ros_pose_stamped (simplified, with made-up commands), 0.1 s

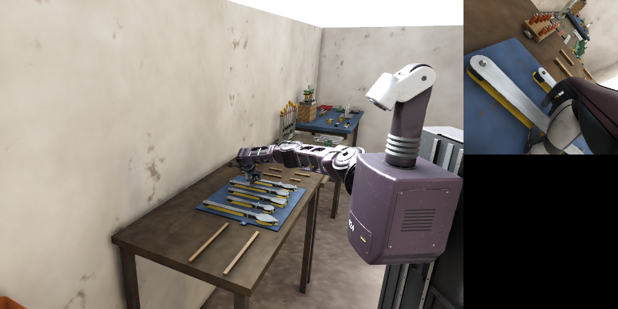R 275 -732 842, -6 5 -100, -50 -87 -1, 21, tips 14 16 91, 14 62 92, 6 37 61, -8 35 52, -18 33 48. Base. Camera 474 619 1462, -7 -94 -32, -100 7 1
pose: {position: {x: 0.2752, y: -0.7323, z: 0.8418}, orientation: {x: -0.966, y: 0.258, z: 0.034, w: 0.015}}
gripper: {position: 0.0209}
thumb: {thumb_x: 0.0136, thumb_y: 0.0160, thumb_z: 0.0905}
index: {index_x: 0.0140, index_y: 0.0622, index_z: 0.0920}
middle: {middle_x: 0.0057, middle_y: 0.0368, middle_z: 0.0607}
ring: {ring_x: -0.0081, ring_y: 0.0349, ring_z: 0.0524}
little: {little_x: -0.0182, little_y: 0.0328, little_z: 0.0482}
base: {forward: 0.0000, left: 0.0000, turn_left: 0.000}

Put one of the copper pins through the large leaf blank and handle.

pose: {position: {x: 0.2755, y: -0.7324, z: 0.8493}, orientation: {x: -0.966, y: 0.258, z: 0.034, w: 0.015}}
gripper: {position: 0.0210}
thumb: {thumb_x: 0.0135, thumb_y: 0.0153, thumb_z: 0.0907}
index: {index_x: 0.0140, index_y: 0.0624, index_z: 0.0919}
middle: {middle_x: 0.0057, middle_y: 0.0369, middle_z: 0.0609}
ring: {ring_x: -0.0081, ring_y: 0.0348, ring_z: 0.0537}
little: {little_x: -0.0181, little_y: 0.0325, little_z: 0.0496}
base: {forward: 0.0000, left: 0.0001, turn_left: 0.000}
